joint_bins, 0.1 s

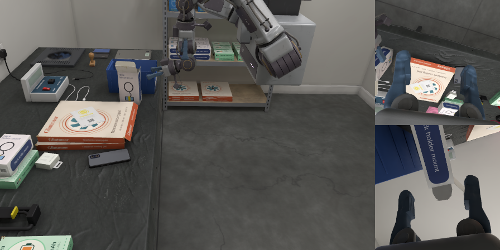R joints 112 24 16 123 13 80 -12, 442 -250 156, 93 -16 -34, 17 99 0, 72. L joints 143 -8 67 93 52 -51 18, 308 -47 326, 0 0 -100, 0 100 0, 72. Torso joints 486. Base. Camera 376 1086 726, -7 -84 -53, -100 6 4

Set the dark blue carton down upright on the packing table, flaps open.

128 128 128 128 128 128 128 255 128 128 128 128 128 128 128 255 128 128 128 128
